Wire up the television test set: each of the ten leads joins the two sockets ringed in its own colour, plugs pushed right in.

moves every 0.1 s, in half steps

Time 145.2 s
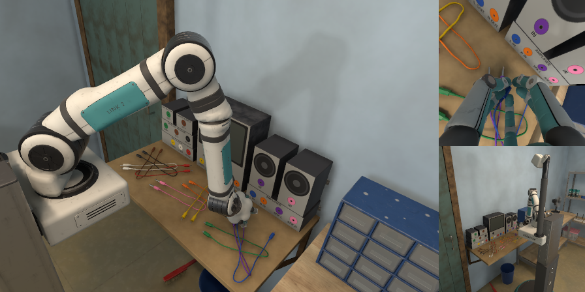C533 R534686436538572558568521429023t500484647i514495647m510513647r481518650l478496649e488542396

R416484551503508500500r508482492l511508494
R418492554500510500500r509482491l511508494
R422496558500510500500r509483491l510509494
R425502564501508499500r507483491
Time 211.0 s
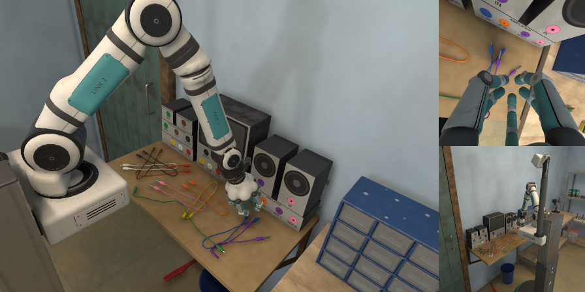C533 R539672426539591513524504403028t500478647i521493646m513518646r488517646l479493646e470523404

R521546464498524516500
R529562455500530523500
R532572450502534526500
R526570458504528521500
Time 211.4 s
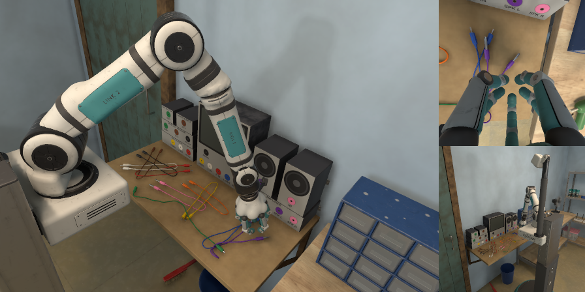C533 R545687417525597506500507400028t500478647i521493646m513518647r487518646l479493646e481534403

R516560471501520516500
R505538485500512508500
R500518494
R499506499
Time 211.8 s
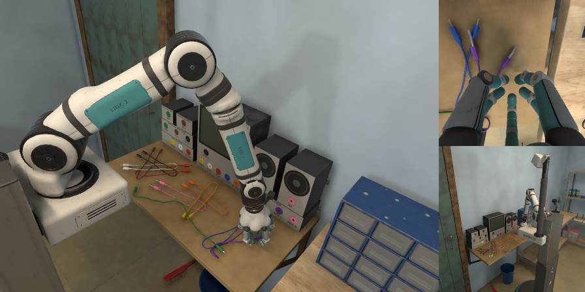C533 R547695414520598505493507400028t500478647i521493646m513518647r487518646l479493646e488543402

hold
hold
hold
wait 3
R501500507
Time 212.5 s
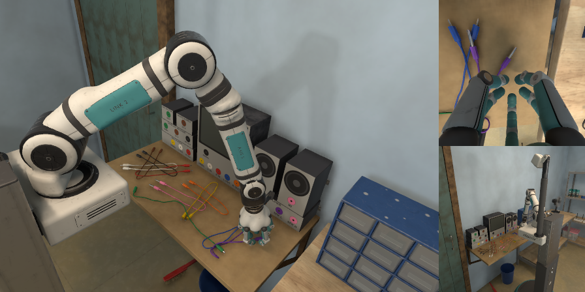C533 R547695414520598505493507400028t500478647i521493646m513518647r487518646l479493646e488543402

R507502516
R510504519
R508506520
R509510521
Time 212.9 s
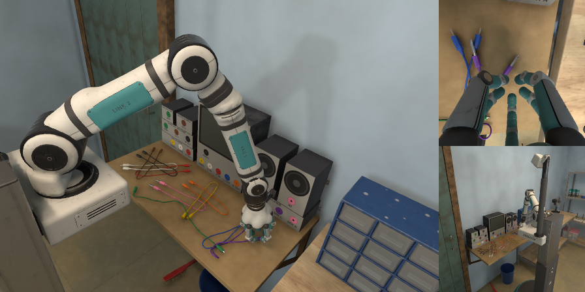C533 R549696419520598505493506400028t500478647i521493646m513518647r487518646l479493646e489545404

R508512520
R508516517
R507518516499502499500
R504522510
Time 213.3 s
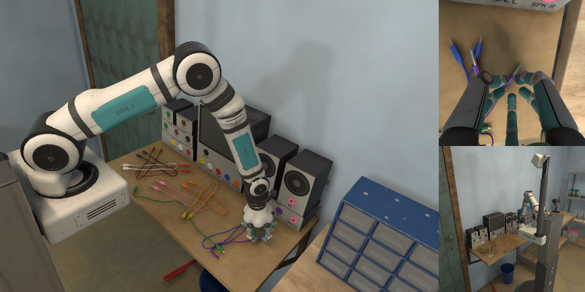C533 R551701423520598504492506400028t500478647i521493646m513518647r487518646l479493646e491549407

R503522506
R500520500
R499516499
R497514500
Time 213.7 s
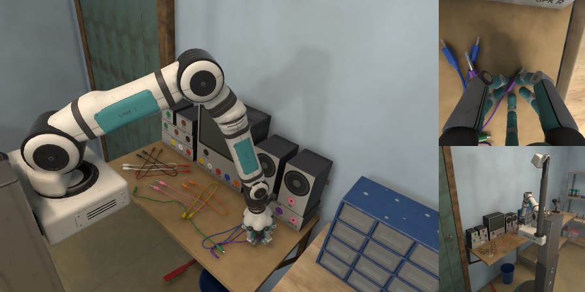C533 R552705423521598504492506401028t500478647i521493646m513518647r487518646l479493646e492553408

R497512500
R499506499
hold
Rt500502500i500500501m499498500r500499501l501500501
Rt500505500i497501501m497496500r502497501l504501501
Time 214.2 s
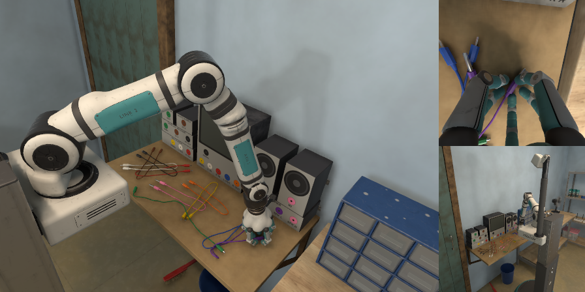C533 R552706423521598504492506401028t500478647i521493646m513518647r488517646l479493646e493555408

Rt500505500m497496500r502496500
Rt500505500i501500500m497496500r503495500l505502500
Rt500505500i501500500m497495500r501499500l506502500
Rt500505500m497495500r501499499l501501499
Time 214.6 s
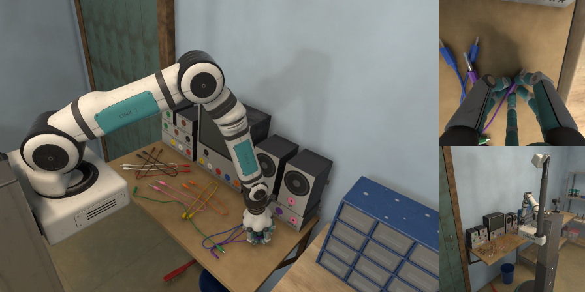C533 R551706423521598504492506400017t500485647i521493647m510513647r489515647l484494648e493554408

Rt500505500m496495500
Rt500505500m496495499
R499504499t500501500i499500500m498498499r501498499l502501499
Rt500508495i489504495m493489492r508489493l514505493
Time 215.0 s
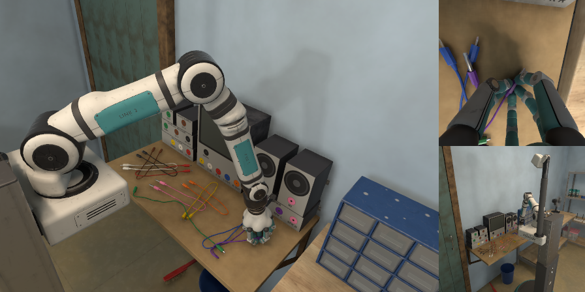C533 R552706423521598504492506401013t500488648i521493646m507511648r489516647l483494647e493555408

Rt500516489i479507488m487480484r514480486l524508485
Rt500521485i472509482m483475477r518475479l529510479
Rt500518487i478507486m484477479r516477481l526510481
Rm484477478r516476480l527512480
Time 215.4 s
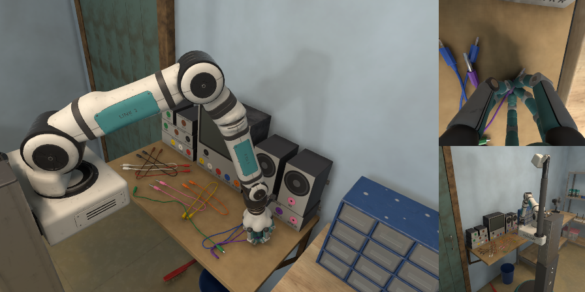C533 R552706423521598504492506401009t500491645i517496644m506509646r491514646l486494646e493555408

Rm484476478r517476480
Rt500517488i478505487
hold
Ri478504486l526513479
R499496499
R499484499
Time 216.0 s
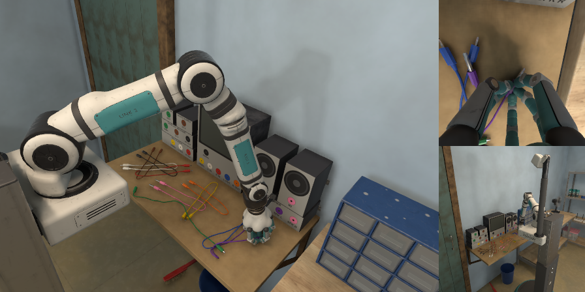C533 R552706423521598504492506401008t500491645i517496644m506509646r491514646l486494646e493554408

R497458500499500504500i478504486m483477478l526514480
R496428499497500506500r514475480
R496406499497498508500
R499396499497496511500i477508485m481478478l525512481
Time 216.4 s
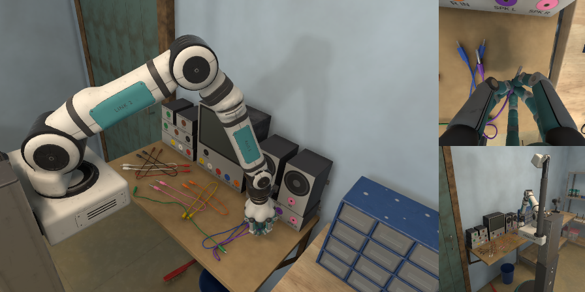C533 R551692423518598503492504400008t500491645i517494645m507508646r493515646l487495645e488544407

R499392499496494513500
R499392499494492514500
R497392500495490515500m481479478r512474480
R497390500497488514500
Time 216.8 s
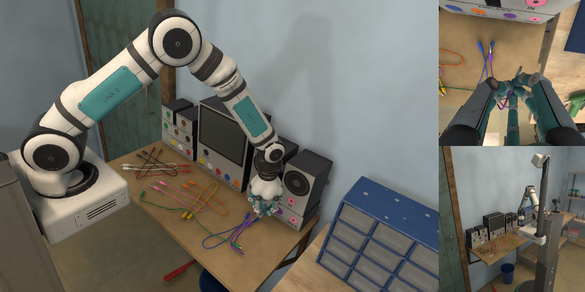C533 R551669423508600500498500400008t500491645i517494645m507508646r493515646l487495645e479532405

R497390497500486511500
R497392497500484508500
R497392497500482506500i478509485r512473480
R496390499500480503500
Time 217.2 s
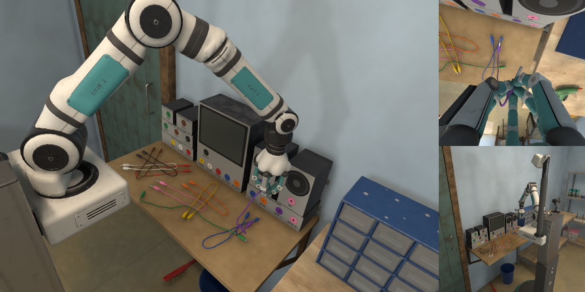C533 R550645423502600500510500401008t500491645i517494645m507508646r492514646l486495646e469522402

R496390499499480501500
R496392499500482500500
R494394497500482497500
R494394497501480496500i478509484m481479479r511473480l525513480
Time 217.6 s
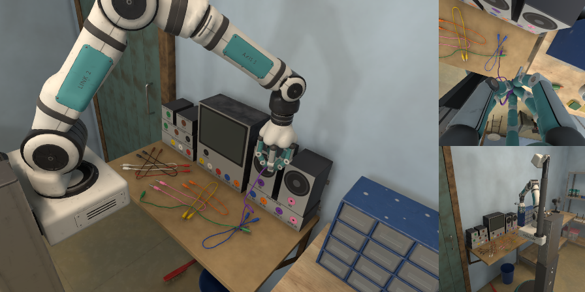C533 R550621422503600500525499403007t500491645i517494645m507508646r492514646l486495646e459514399

R496400499500480494500
R494408497500484494500
R496416499500486494500
R497424497502486493500
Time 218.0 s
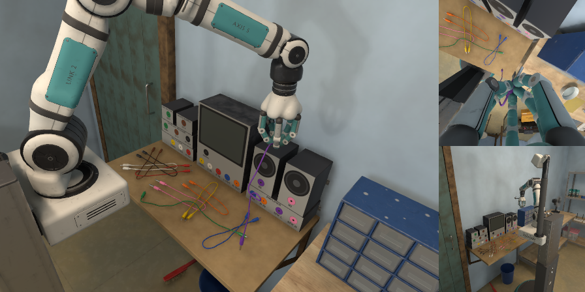C533 R549600422507600501537498407007t500491645i517495645m506508646r492514646l486494646e450510396

R494430497502488493500
R494432497500490492500t500511493i486506490m485485486r507478486l519512486
R494430497502492490500t500510494i487506491m485486487r506479487l518512487
R496430496502492490500r507478486
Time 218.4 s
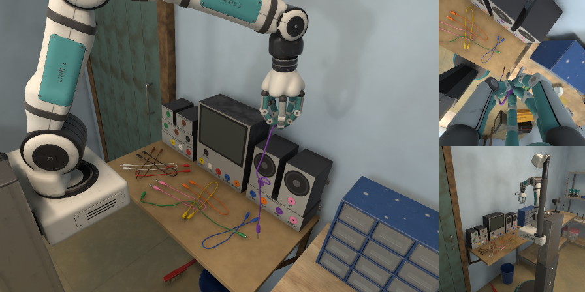C533 R548585422514599503545497411008t500491645i517495645m506508646r491514646l486494646e442507394

R496436496502494490500l519513486
R497448497502496493500
R497466497500498494500
R499484499i486503492m487485487l519514486
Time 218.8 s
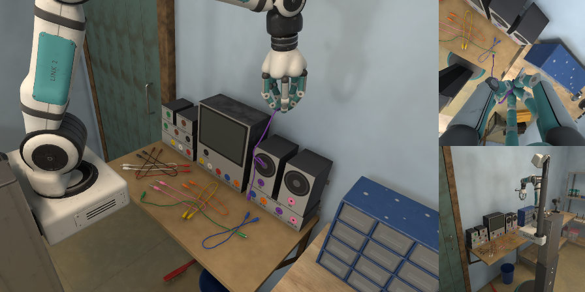C533 R548574422520598504548494412008t500491645i517496645m505509646r490513646l486494646e438505393

hold
R499496499
hold
hold
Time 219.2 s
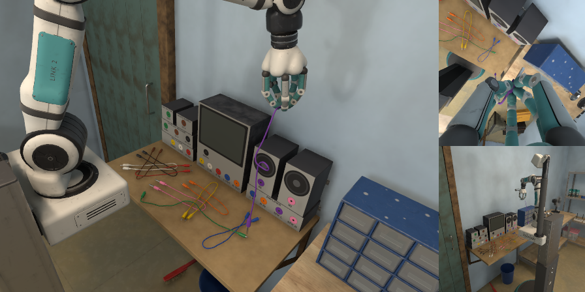C533 R548573422520598504548494412008t500491645i517496645m505508646r490513646l486494646e438505393

Ri486502492r509479486l519515485
hold
R497500497
hold
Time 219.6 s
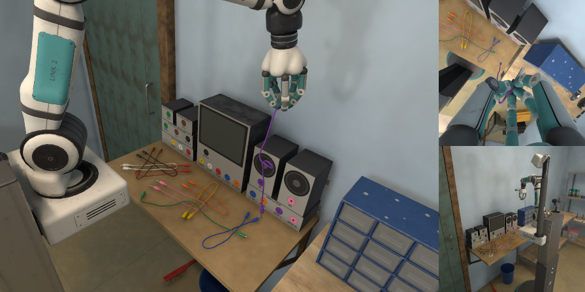C533 R548573422520598504548494412008t500491645i517496645m505508646r490513646l486494646e437505393

hold
hold
Ri486501492r510479485l519516484
hold
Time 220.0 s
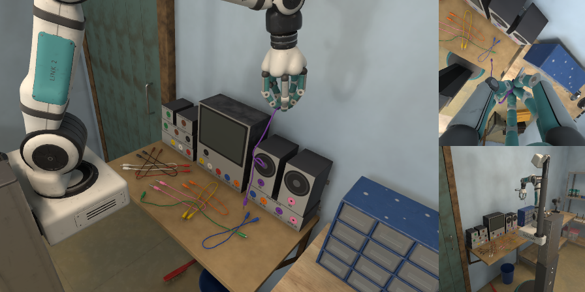C533 R548573422520598504548494412008t500491645i517496645m506508646r490513646l486494646e437505393

hold
hold
hold
hold
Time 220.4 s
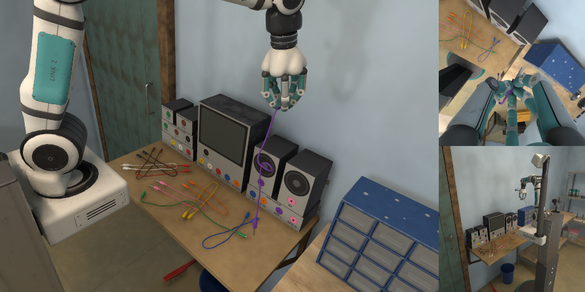C533 R548573422520598504548494412008t500491645i517495645m506508646r491514646l485495646e437505393

hold
hold
hold
hold
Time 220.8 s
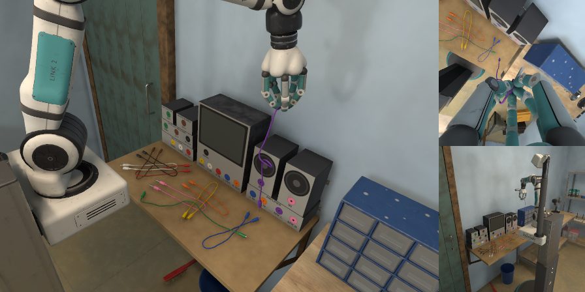C533 R548573422520598504548494412008t500491645i517495645m506508646r491514646l485495646e437505393

Rt499510494i486501492m487486488r509478485l520516484
hold
Rt500512492i484505489m488484486r512483487l520507487
hold
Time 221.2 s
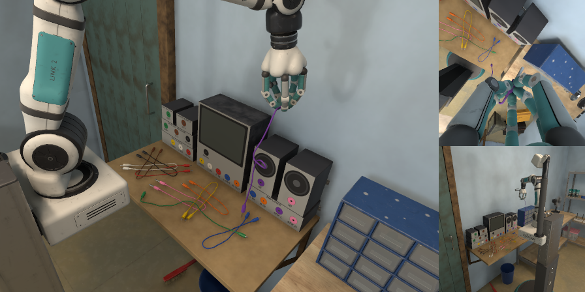C533 R548573422520598504548494412008t500491645i517495645m506508646r491514646l486494646e437505393

hold
hold
hold
hold
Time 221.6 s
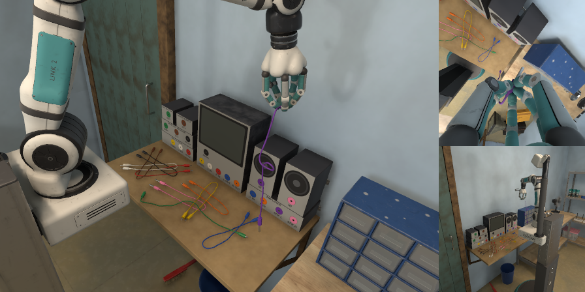C533 R548573422520598504548494412008t500491645i517495645m506508646r491514646l486493646e437505393

hold
hold
hold
hold
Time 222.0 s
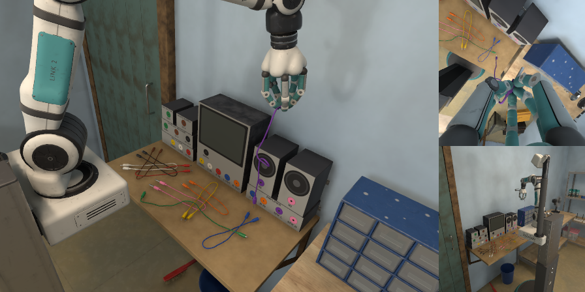C533 R548573422520598504548494412008t500491645i517495645m506508646r491514646l486493646e437505393

hold
hold
hold
hold
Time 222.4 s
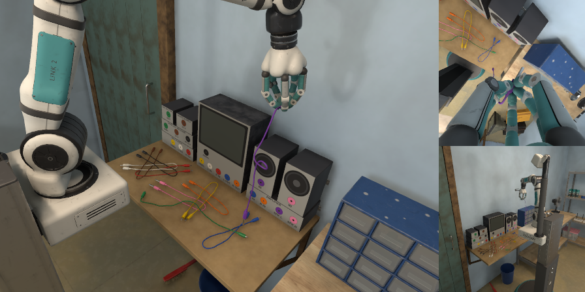C533 R548573422520598504548494412008t500491645i517495645m506508646r491514646l486493646e437505393

hold
hold
hold
hold
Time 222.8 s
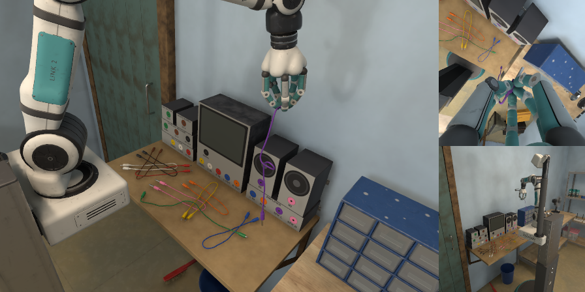C533 R548573422520598504548494412008t500491645i517495645m506508646r491514646l486493646e437505393

hold
hold
hold
hold
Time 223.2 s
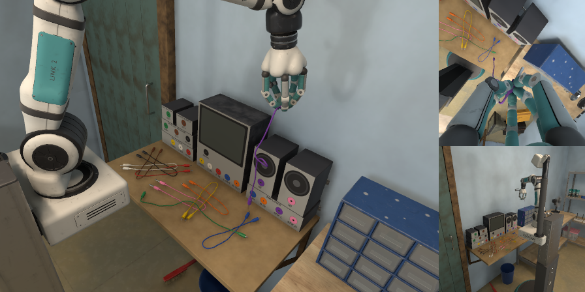C533 R548573422520598504548494412008t500491645i517495645m506508646r491514646l486493646e437505393

hold
hold
hold
hold
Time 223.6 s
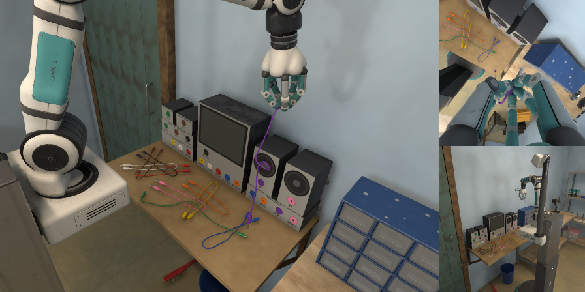C533 R548573422520598504548494412008t500491645i517495645m506508646r491514646l486493646e437505393

hold
hold
hold
hold
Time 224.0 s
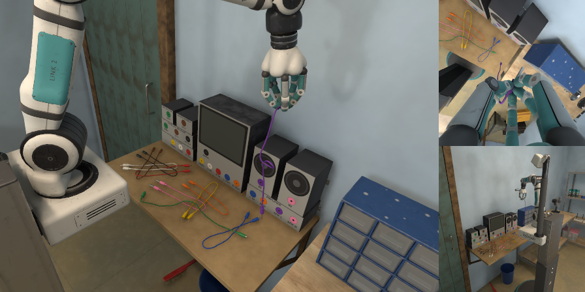C533 R548573422520598504548494412008t500491645i517495645m506508646r491514646l486493646e437505393

hold
hold
hold
hold
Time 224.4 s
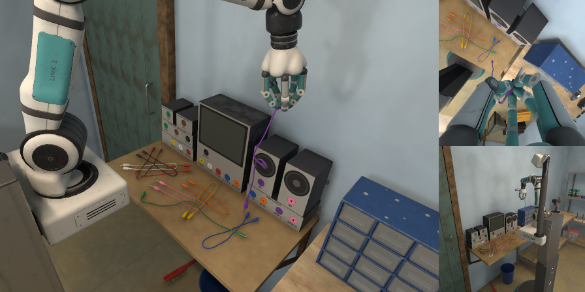C533 R548573422520598504548494412008t500491645i517495645m506508646r491514646l486493646e437505393

hold
hold
hold
hold
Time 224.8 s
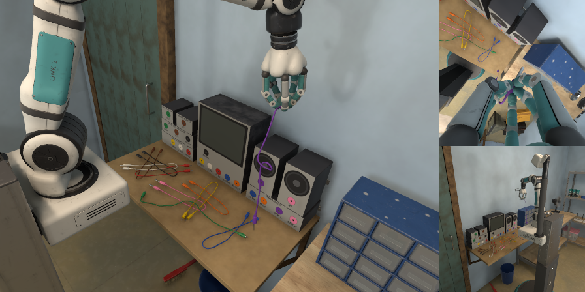C533 R548573422520598504548494412008t500491645i517495645m506508646r491514646l486493646e437505393

hold
hold
hold
hold
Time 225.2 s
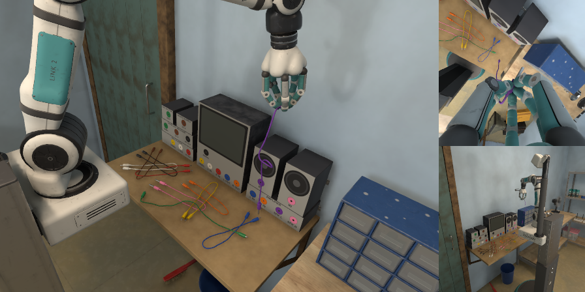C533 R548573422520598504548494412008t500491645i517495645m506508646r491514646l486493646e437505393

hold
hold
hold
hold
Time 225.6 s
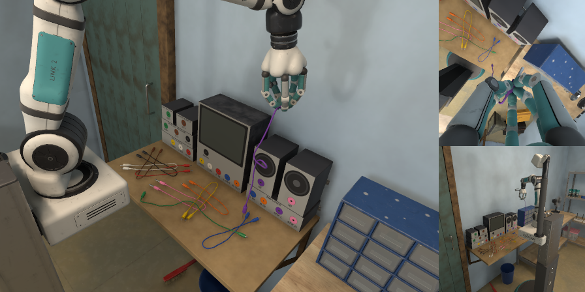C533 R548573422520598504548494412008t500491645i517495645m506508646r491514646l486493646e437505393

hold
hold
hold
hold
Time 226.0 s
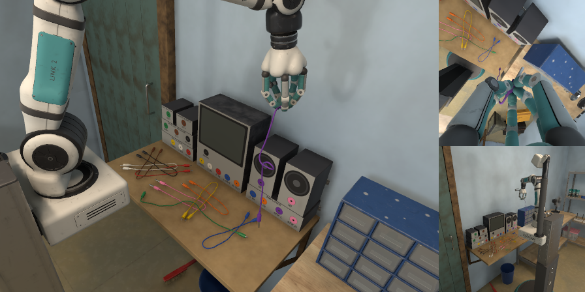C533 R548573422520598504548494412008t500491645i517495645m506508646r491514646l486493646e437505393

hold
hold
hold
hold
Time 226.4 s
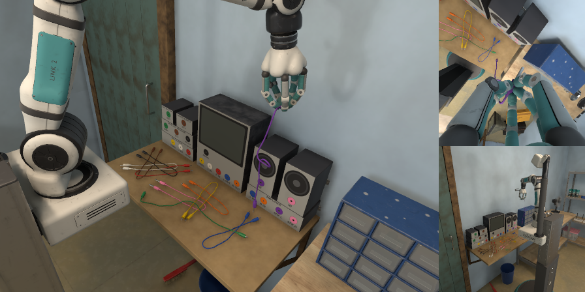C533 R548573422520598504548494412008t500491645i517495645m506508646r491514646l486493646e437505393

hold
hold
hold
hold
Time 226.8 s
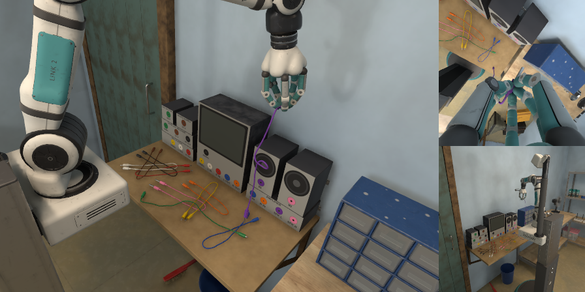C533 R548573422520598504548494412008t500491645i517495645m506508646r491514646l486493646e437505393

hold
hold
hold
hold
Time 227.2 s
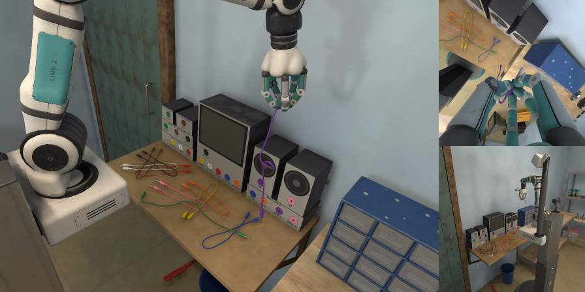C533 R548573422520598504548494412008t500491645i517495645m506508646r491514646l486493646e437505393

hold
hold
hold
hold
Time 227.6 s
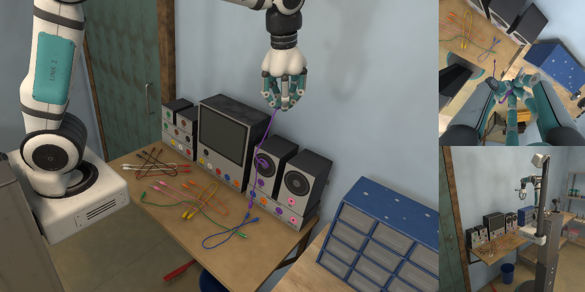C533 R548573422520598504548494412008t500491645i517495645m506508646r491514646l486493646e437505393

hold
hold
hold
hold
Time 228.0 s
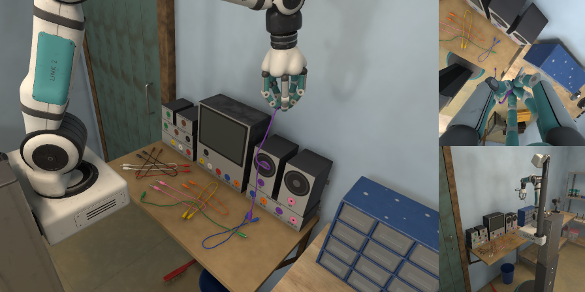C533 R548573422520598504548494412008t500491645i517495645m506508646r491514646l486493646e437505393

hold
hold
hold
hold
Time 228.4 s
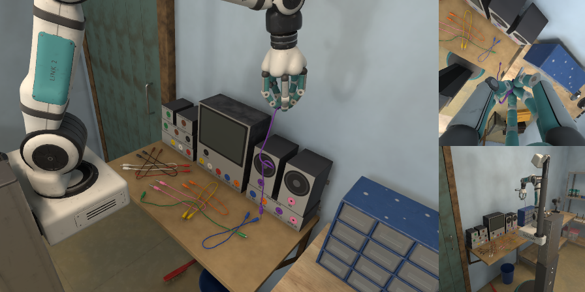C533 R548573422520598504548494412008t500491645i517495645m506508646r491514646l486493646e437505393

hold
hold
hold
hold
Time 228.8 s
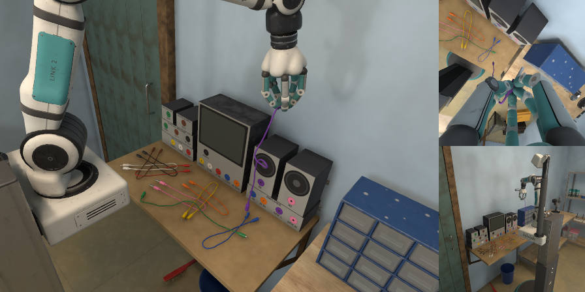C533 R548573422520598504548494412008t500491645i517495645m506508646r491514646l486493646e437505393

hold
hold
hold
hold
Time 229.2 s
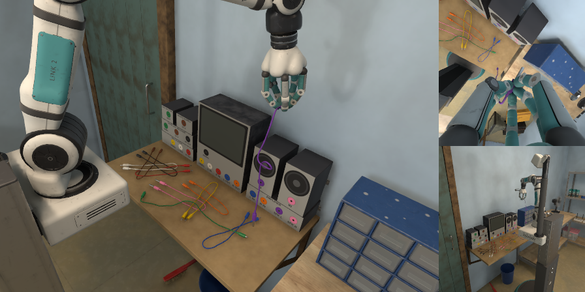C533 R548573422520598504548494412008t500491645i517495645m506508646r491514646l486493646e437505393

hold
hold
hold
hold
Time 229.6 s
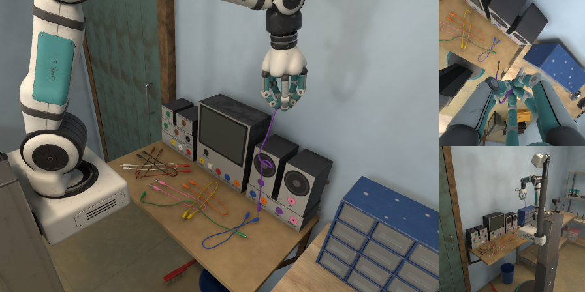C533 R548573422520598504548494412008t500491645i517495645m506508646r491514646l486493646e437505393

hold
hold
hold
hold
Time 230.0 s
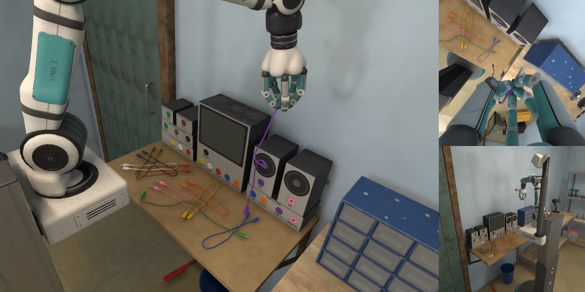C533 R548573422520598504548494412008t500491645i517495645m506508646r491514646l486493646e437505393

hold
hold
hold
hold
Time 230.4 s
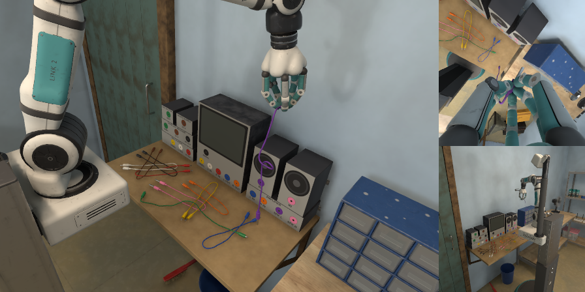C533 R548573422520598504548494412008t500491645i517495645m506508646r491514646l486493646e437505393

hold
hold
hold
hold
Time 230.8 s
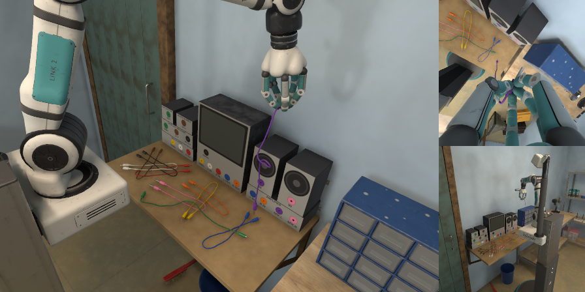C533 R548573422520598504548494412008t500491645i517495645m506508646r491514646l486493646e437505393

hold
hold
hold
hold
